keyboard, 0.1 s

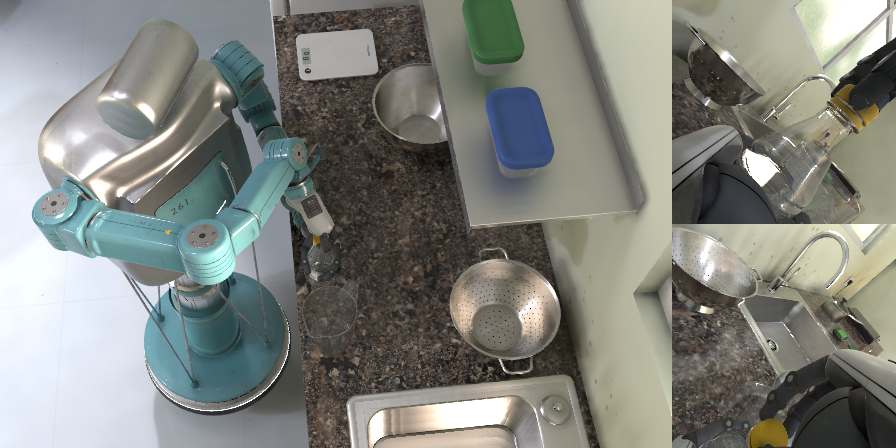R -48 1531 854, 0 100 -1, 51 -1 -86, 20, tips 19 24 124, 30 58 125, 5 60 125. L -64 1636 824, -30 -1 -95, -95 -4 30, 23, tips 19 -33 122, 21 -78 125, 5 -63 123. Camera 2658, -1 86 50, 100 1 0

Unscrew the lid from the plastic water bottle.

R> d1 w1 q4 x14 L> x15
